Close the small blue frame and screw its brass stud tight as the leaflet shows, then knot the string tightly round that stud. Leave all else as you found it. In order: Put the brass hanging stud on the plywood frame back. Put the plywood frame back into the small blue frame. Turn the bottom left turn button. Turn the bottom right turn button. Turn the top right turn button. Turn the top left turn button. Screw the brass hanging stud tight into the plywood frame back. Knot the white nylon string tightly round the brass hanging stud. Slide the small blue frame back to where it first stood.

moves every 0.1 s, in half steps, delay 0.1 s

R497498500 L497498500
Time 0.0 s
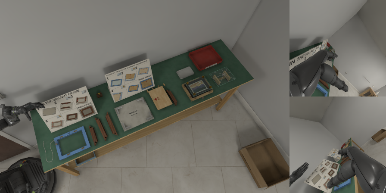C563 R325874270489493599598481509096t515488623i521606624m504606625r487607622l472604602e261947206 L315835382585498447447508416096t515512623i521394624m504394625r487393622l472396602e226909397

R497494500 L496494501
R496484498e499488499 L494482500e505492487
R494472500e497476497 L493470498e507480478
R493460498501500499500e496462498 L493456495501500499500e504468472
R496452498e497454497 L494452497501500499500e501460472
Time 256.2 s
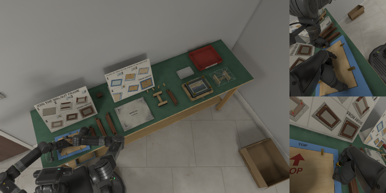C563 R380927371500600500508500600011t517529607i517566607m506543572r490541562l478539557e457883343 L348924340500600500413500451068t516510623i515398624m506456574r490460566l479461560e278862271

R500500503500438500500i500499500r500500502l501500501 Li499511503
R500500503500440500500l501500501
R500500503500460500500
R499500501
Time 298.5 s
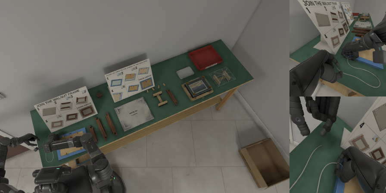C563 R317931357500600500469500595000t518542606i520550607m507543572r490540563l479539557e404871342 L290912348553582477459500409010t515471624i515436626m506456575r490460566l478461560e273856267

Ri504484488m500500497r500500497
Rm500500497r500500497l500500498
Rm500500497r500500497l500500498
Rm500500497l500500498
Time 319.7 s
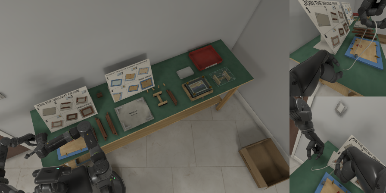C563 R316881346487597521450475583000t517540606i519550607m507545562r490543556l478542551e404845356 L290912348553582477460500408009t515471624i515436626m506457574r490460566l478461560e273856266

hold
hold
hold
hold
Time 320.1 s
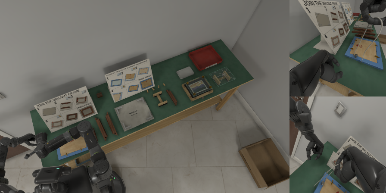C563 R316880346487597522450475583000t517540606i519550607m507545562r490543556l478542551e404845356 L290912348553582477460500408009t515471624i515436626m506457574r490460566l478461560e273856266

hold
hold
hold
hold
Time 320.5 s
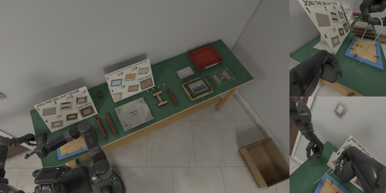C563 R316880346487597522450475583000t517540606i519550607m507545562r490543556l478542551e404845356 L290912348553582477460500408009t515471624i515436626m506457574r490460566l478461560e273856266

hold
hold
Li500501500
L510498499497504497500t500499500e504494513
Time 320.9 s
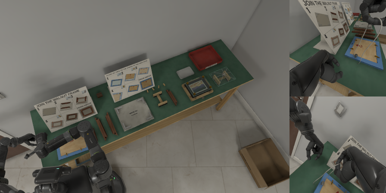C563 R316880346487597522450475583000t517540606i519550607m507545562r490543556l478542551e404845356 L290912348553582477460500408009t515471624i515436626m506457574r490460566l478461560e273856266

L517500498496508493500
L531502496492514488500
L544508495489518483500
R503498500 L554510494485522478500
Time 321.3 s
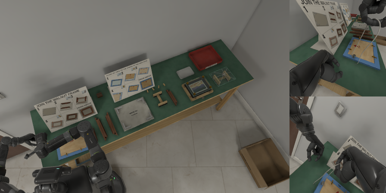C563 R316880346487597522450475583000t517540606i519550607m507545562r490543556l478542551e404845356 L293913348555579472456499410008t515470624i515437626m506457574r490460566l478461560e275856269

L556512492484524477500
L557510494484526477500
L556510492484526477500
L554510491485522478500
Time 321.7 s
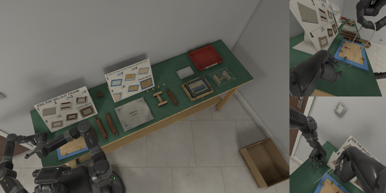C563 R316880346487597522450475583000t517540606i519550607m507545562r490543556l478542551e404845356 L303915346560566456442498418008t515470624i515437626m506457574r490460566l478461560e283860281

L550510489487518482500
L542510486492514488500
L532510484496508493500
L523512481
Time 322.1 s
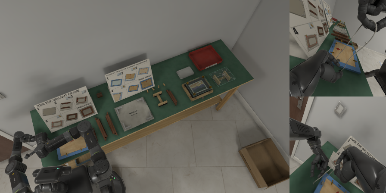C563 R316880346487597521450475583000t517540606i519550607m507545562r490543556l478542551e404845356 L312917344561554443432500427008t515470624i515437626m506457574r490460566l478461560e293863291

L519512482
L515506486
L512504492
L507500496
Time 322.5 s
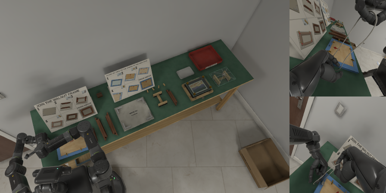C563 R316880346487597522450475583000t517540606i519550607m507545562r490543556l478542551e404845356 L316919341562553442431500428008t515470624i515437626m506457574r490460566l478461560e291866286

hold
hold
hold
hold
Lt500496500i500505500
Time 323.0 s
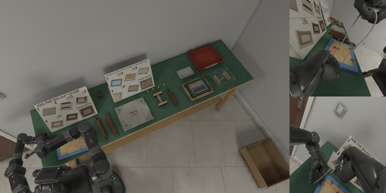C563 R316880346487597521450475583000t517540606i519550607m507545562r490543556l478542551e404845356 L316920341562553442431500427008t515470624i515437626m506457574r490460566l478461560e291866286

hold
Lt500496500i501506500
Lt500496500i501506500
Lt500496500i501506500
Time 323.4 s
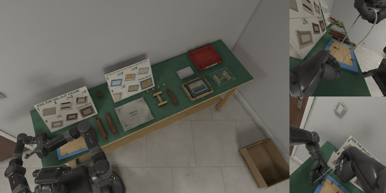C563 R316880346487597521450475583000t517540606i519550607m507545562r490543556l478542551e404845356 L316920341562553442431500427001t515466624i516442626m506457574r490460566l478461560e291866286

Lt500496500i501506499
Lt500496500
Lt500496500i501505499
Lt499495500i500504499
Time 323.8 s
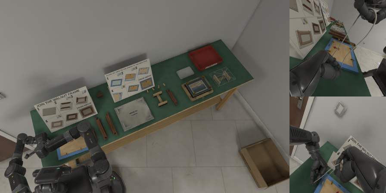C563 R316880346487597522450475583000t517540606i519550607m507545562r490543556l478542551e404845356 L316920341562553442431500427000t515461625i517448626m506457574r490460566l478461560e291866286

Lt499494500i500505499
Lt500493500
Lt500493499
Lt501493497i501506498
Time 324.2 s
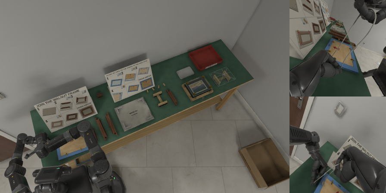C563 R316880346487597522450475583000t517540606i519550607m507545562r490543556l478542551e404845356 L316920341562553442431500427000t515459626i517449625m506457574r490460566l478461560e291866286

Lt501486496i502512496m500500497r500500498l501500498
Lt502482494i503515494r500500497
Lm500500497r500500497l501500497
Lm500500497r500500497
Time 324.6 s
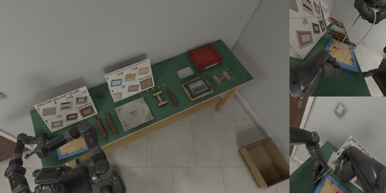C563 R316880346487597522450475583000t517540606i519550607m507545562r490543556l478542551e404845356 L316920341562553442431500427000t515459626i517450625m506457572r490460564l479461558e291866286

Lm500500497r500500497l501500498
Lm500500497r500500497l500500498
Lm500500497r500500497l500500498
Lm500500497l500500498
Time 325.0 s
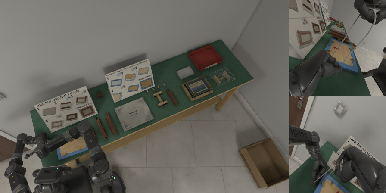C563 R316880346487597522450475583000t517540606i519550607m507545562r490543556l478542551e404845356 L316920341562553442431500427000t515458626i517449625m506457567r490460560l479461554e291866286

Lr500500498
Lt501489496i501510496m500500501r500500501l500500501
Lt501498498i500500499m500500506r500500502l500500503
Lt500505499i499494500m500500506r500499505
Lt500506499i499493500m500500506r500499504
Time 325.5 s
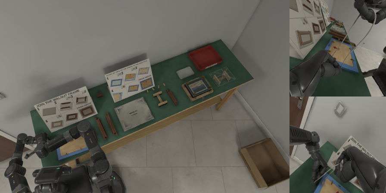C563 R316880346487597522450475583000t517540606i519550607m507545562r490543556l478542551e404845356 L316920341562553442431500427000t515459625i517449625m506457568r490460560l479461555e291866286

Lt501505499i499493500r500500504l500500502
Li500497500
Lt500501500r500500502l500500502
Ll500500502
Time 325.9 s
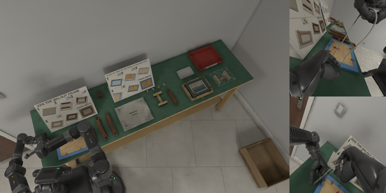C563 R316880346487597522450475583000t517540606i519550607m507545562r490543556l478542551e404845356 L316920341562553442431500427001t515465624i516442625m506457574r491460565l478461558e291866286

Lt500499500i500501500
Lt500499500
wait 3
L503498497497498497500
L504498496495496494500t500498500i500501500
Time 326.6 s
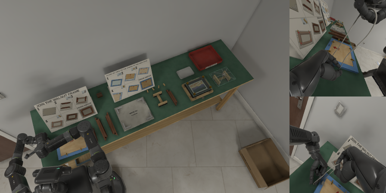C563 R316880346487597522450475583000t517540606i519550607m507545562r490543556l478542551e404845356 L316920341562553442431500427000t515464624i516442625m506457574r491460566l478461559e291866286

L504500496493494493500t500496500i500504500
L503500494492492494500t500496500
L504498496t500496500i500504500
Lt500496500i501504500
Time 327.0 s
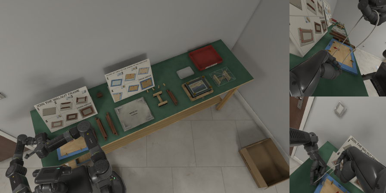C563 R316880346487597521450475583000t517540606i519550607m507545562r490543556l478542551e404845356 L316920340566547442434500425000t515461624i516445625m506457574r491460566l478461559e292867286

Lt500495500i501505500
Lt500494500i501506499
Lt500493499i501506498
Lt500495498
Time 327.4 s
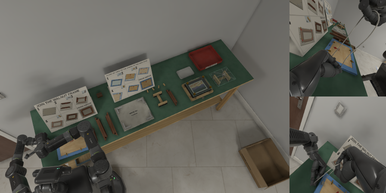C563 R316880346487597521450475583000t517540606i519550607m507545562r490543556l478542551e404845356 L317920340567547442435499424000t515459626i517448626m506457574r491460566l478461559e292867286

Lt500492497i501509497m500500499r499500499l501500499
Lt501488495i502514495m500500497r500500497l501500497
Lt501487495i502514495r500500497
Lm500500497r500500497l501500497
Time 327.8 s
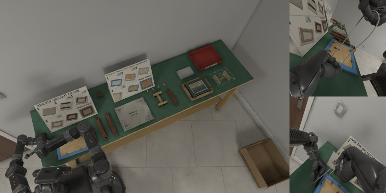C563 R316880346487597522450475583000t517540606i519550607m507545562r490543556l478542551e404845356 L317920340567547442435500424000t515459625i517449626m506457572r490460564l479461557e292867286

Lm500500497r500500497
Lm500500497r500500497l500500498
Lt501485495m500500497r500500497l500500498
R507498499 L503494500503500500500m500500497r500500497l500500498
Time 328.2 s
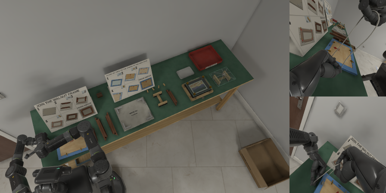C563 R316880346487597522450475583000t517540606i519550607m507545562r490543556l478542551e404845356 L317920340567547442435500424000t515459625i517450625m506457568r490460560l479460554e292867286

R513500499 L503490503507500505500m500500497l500499498
R525504501 L503480506514498512500m500500497r500499498l500499498
R538508503 L504470510520496519500m500499498e449478457
R548510502 L505462514526496525500m500499498r499499499l500499499
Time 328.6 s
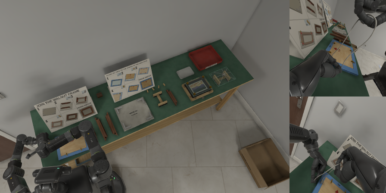C563 R319880347487597522450475583000t517540606i519550607m507545562r490543556l478542551e405845357 L317918341565553446435501424000t515459625i517450625m506456564r491460557l479460552e289867283

R554512502 L505458517530496527500m500499499r499499499
R559514503 L505456517531496528500l500499499
R559514503e546508518 L505456517531494528500r500498499
R558514504e546504518 L508458517530496527500
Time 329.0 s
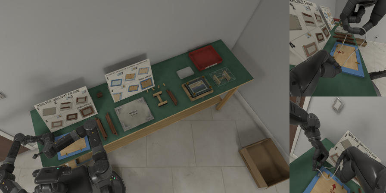C563 R329883347487597522450475583000t517540606i519550607m507545562r490543556l478542551e413848360 L317911345554574460436504423000t515459625i517450625m506455563r490459556l478458551e279861274

R558514504e547504516 L512462519530498524500
R561518507 L522468521529502522500
R565522508497498500500 L536476521529506520500
R568526509494498503500 L549486520529510517500
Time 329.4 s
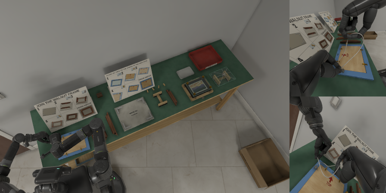C563 R342887348487597521450475583000t517540606i519550607m507545562r490543556l478542551e426850363 L320905350540589478435510425000t515459625i517450625m506455563r490457556l478458551e274856269

R570528509494498503500 L556490522528512515500
R570528509494500503500e579508506 L558492522525514512500e508498520
R570528509494500503500e580504505 L558494522525516512500
R570528509494500503500e585504501 L560494524525516512500
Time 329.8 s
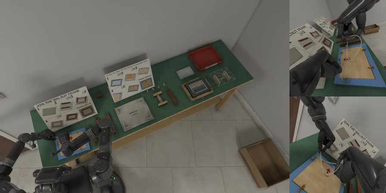C563 R353892350485597518449477583000t517540606i519550607m507545562r490543556l478542551e438852365 L329904355531595489428516432000t515459625i517450625m506455563r490457556l478458551e275856271

R570530509494498503500e588506495 L560494524526516514500
R568530509494500503500e587504491 L561496522525514512500
R563530510494502503500e581504488 L563502521525514512500
R559532511491504502500e573500485 L566504521524512508500
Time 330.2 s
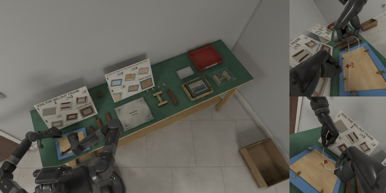C563 R367898352483598514450479584000t517540606i519550607m507545562r490543556l478542551e455853364 L340904360522597503420520443000t515459625i517450625m506455563r490457556l478458551e278856276

R555536512490506501500 L567508520522510507500
R552536512490510501500 L570512520520510507500
R549536512490510501500 L573516520520510507500
R549536512491510502500 L571516521520508507500
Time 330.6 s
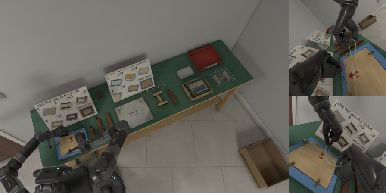C563 R377906354482598508454484587000t517540606i519550607m507545562r490543556l478542551e468853361 L353906365518597516415523453000t515459625i517450625m506455563r490457556l478458551e282859281

R550536513491510502500 L570516520520508507500
R549536512493510501500 L570514520520508507500
R545534510492510500500e542492483 L567512517518508505500
R538530509493508501500e533490486 L556512514515506505500
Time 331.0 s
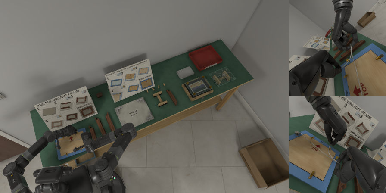C563 R387913356481598504460489591000t517540606i519550607m507545562r490543556l478542551e479854356 L367909370515595527412525461000t515459625i517450625m506455563r490457556l478458551e289862287

R525520507496506501500 L539508510511504503500
R514510503497504500500 L522504507507502502500
R507504499
L500498497
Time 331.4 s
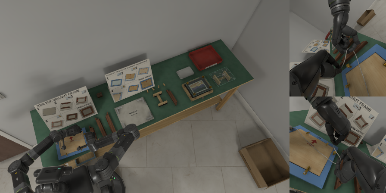C563 R391917358481598501464492593000t517540606i519550607m507545562r490543556l478542551e484852354 L374911372514594532410526465000t515459625i517450625m506455563r490457556l478458551e295865291

R500498497
hold
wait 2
R496498496 L497498497
L496498496
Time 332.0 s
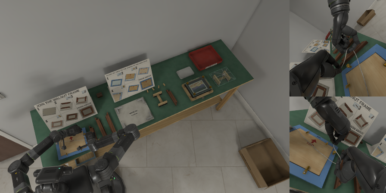C563 R392917358481598501464492593000t517540606i519550607m507545562r490543556l478542551e484852354 L374911372514594533410526465000t515459625i517450625m506455563r490457556l478458551e295865291

R496498496
hold
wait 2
Rt503516491i503485491
Rt502506502i500497507m500500502
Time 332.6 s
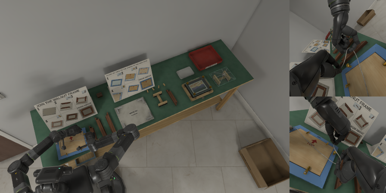C563 R391917358481598501464492593000t517540606i519550607m507545562r490543556l478542551e484853354 L374911372514594533410526464000t515459625i517450625m506455563r490457556l478458551e295865291

Rt500485517i496525519m500499505r500499502l501499501
Rt498461517i495547516m500498508r500499504l501498503
Rt495454510i497550505m499500506r501497507l501498505
Rt500468501m499500506r500499507l501498506
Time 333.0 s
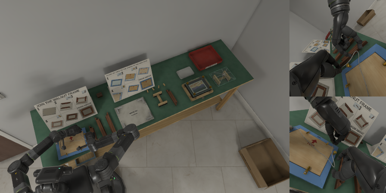C563 R391917358481598501464492593036t516514625i515586627m507543569r490541559l479540554e484853354 L374911372514594533410526464000t515459625i517450625m506455563r490457556l478458551e295865291

Rt500484498m500500504l500499505
Rt500492498i500503499r500500502l500499502
Rm500500501r500500502l500500501
Rr500500501
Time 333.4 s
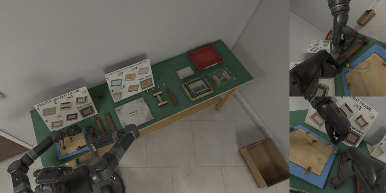C563 R391917358481598501464492593071t515489623i515605624m506544574r490540565l479539559e484853354 L374911372514594533410526464000t515459625i517450625m506455563r490457556l478458551e295865291

hold
hold
R509492498501494501500t500510502i500495502 L500494497
R521488499501488501500t500516502i500489502 L503488494501500499500e497492503
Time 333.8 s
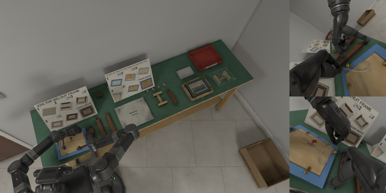C563 R392917358481598501463492592069t515490624i515604624m506544574r490540566l479539559e484852354 L374911372514594533410526464000t515459625i517450625m506455563r490457556l478458551e295865291

R538480500503478503500t500515501i500489501 L507480493e494490503
R554474502506468503500t500510500i500488500 L512474492503500497500e496490504
R565470503506462503500t500509500i500490500 L514472492
R569468504506460503500t500512500i500489500 L517468489502500496500
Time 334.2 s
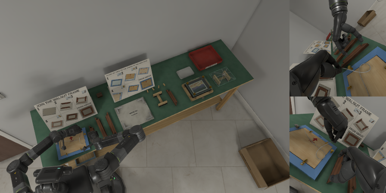C563 R401913358479598500446488583043t515507625i515588626m506544574r490540566l479539559e499842346 L376907371515593534410527465000t515459625i517450625m506455563r490457556l478458551e294863291

R569468504504460504500t500511500i500489500 L522468488500500494500
R568468506504460504500t500509500i500489500 L526468490502502493500
R559474508505464506500t500509500i500488500 L532472490505502493500
R549478512505468506500t500509500i500487500 L534478490505500493500
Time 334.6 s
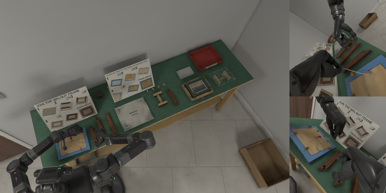C563 R413908359478597498428485568026t515519625i515575626m506544574r490540566l479539559e510833335 L380902370518592534411531466000t515459625i517450625m506455563r490457556l478458551e294862292

R543484512506472503500t500510500i500491500 L536482489503500492500
R535486514506476503500t500505500i500493500 L530484491502500493500
R528490513506482503500t500503499i500498499 L526484493502500493500
R523492514506484503500t501506498i501492498r500500499 L523486492503500494500
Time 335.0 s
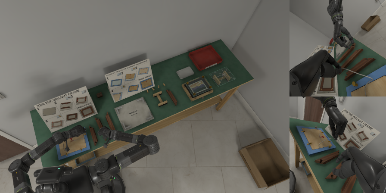C563 R421905362475597497418481554010t515529625i515564626m506544574r490540566l479539559e517827326 L387898368522591536413535466000t515459625i517450625m506455563r490457556l478458551e296864293

R522494512506484503500t500502500i500499500r500500501 L521488494503500494500
R522494515506484503500t500502500i500498500r500501500 L521490494503500494500
R526494517507482502500t500509498i501492498m500500498r500500498l500500498 L524488494503500494500
R530492518507480502500t499500500i500502500m500500501r500499500l500500501 L529486493502500493500
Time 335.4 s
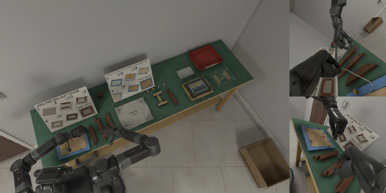C563 R426904365474596498414477545005t515532624i516560625m506544574r490541566l479539559e518826323 L392896367526589538414539467000t515459625i517450625m506455563r490457556l478458551e298866293

R532490520507478505500m500500501r500500501l500500501 L533484492502500493500
R537488523508474506500t500495501r500500501 L536486492502500493500
R545486529511468506500 L541488492503500492500
R555484536512464508500 L544494495503500492500
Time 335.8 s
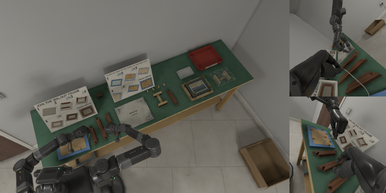C563 R433903370471596499408473530006t515532624i516562625m506544574r490540566l478539560e519825321 L399894366530587539416543467000t515459625i517450625m506455563r490457556l478458551e301868294

R558484539512462508500 L545502499503500494500
R555486536512464508500 L542510502503500494500
R541488527510472505500 L541514503
R526492517507480502500 L538516503502500496500
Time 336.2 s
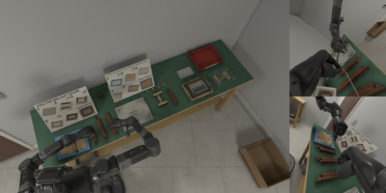C563 R444900377466594500406466505006t515532624i516562625m506544574r490540566l478539560e519826322 L408895366533585540418547468000t515459625i517450625m506455563r490457556l478458551e307872295

R511496506 L538514503502500496500
L534514501502500496500
L525508501
R499498499 L517504501501500499500
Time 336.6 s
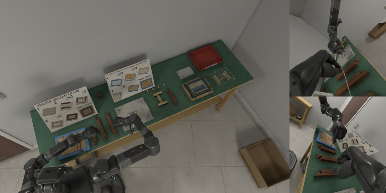C563 R447899379466594500406466498006t515532624i516562625m506544574r490540566l478539560e518826324 L415898367535584541419549469000t515459625i517450625m506455563r490457556l478458551e314875296

hold
hold
hold
L497506500
L496514501500500503500
